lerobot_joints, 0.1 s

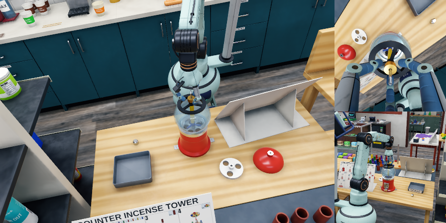R joints 19 0 96 4 73 142, 395 -125 308, -1 1 -100, -95 -30 1, 41, tips 0 -28 146, 25 15 146, -25 14 146. Torso joints 143. Base. Camera 1082 -255 939, -71 3 -70, 16 98 -12
{"j1.pos": 19.0, "j2.pos": 0.4, "j3.pos": 96.2, "j4.pos": 4.1, "j5.pos": 73.1, "j6.pos": 142.4, "grip.pos": 29, "thumb_x.pos": 0.0, "thumb_y.pos": -27.9, "thumb_z.pos": 145.9, "index_x.pos": 24.6, "index_y.pos": 14.6, "index_z.pos": 146.1, "middle_x.pos": -24.6, "middle_y.pos": 14.0, "middle_z.pos": 146.4, "t1.pos": 142.7, "forward.pos": 0.0, "left.pos": 0.0, "turn_left.pos": 0.0}

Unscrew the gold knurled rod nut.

{"j1.pos": 18.9, "j2.pos": 0.6, "j3.pos": 95.9, "j4.pos": 3.9, "j5.pos": 73.5, "j6.pos": 163.3, "grip.pos": 29, "thumb_x.pos": 0.0, "thumb_y.pos": -28.0, "thumb_z.pos": 145.9, "index_x.pos": 25.1, "index_y.pos": 14.7, "index_z.pos": 146.1, "middle_x.pos": -25.0, "middle_y.pos": 14.6, "middle_z.pos": 146.5, "t1.pos": 142.7, "forward.pos": 0.0, "left.pos": -0.2, "turn_left.pos": 0.0}
